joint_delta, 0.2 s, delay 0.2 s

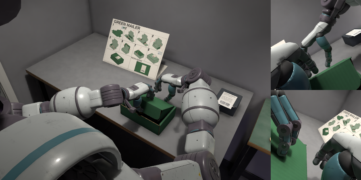R joints 54 16 -39 65 80 -67 -50, 773 22 103, -6 26 -96, 33 92 23, 49, tips 19 25 152, 30 94 155, 6 94 154. L joints 29 29 -45 117 -7 -66 55, 642 41 133, 38 -10 -92, -92 4 -39, 60, tips 21 -18 153, 30 -98 155, 6 -98 155. Torso joints 562. Base. Camera -34 -365 900, 62 43 -66, 58 -81 2

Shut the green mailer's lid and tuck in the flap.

R494498503498504507495505t507495502 L518494503482559473482488t501498500i500500500m500500500 T499 B500500500
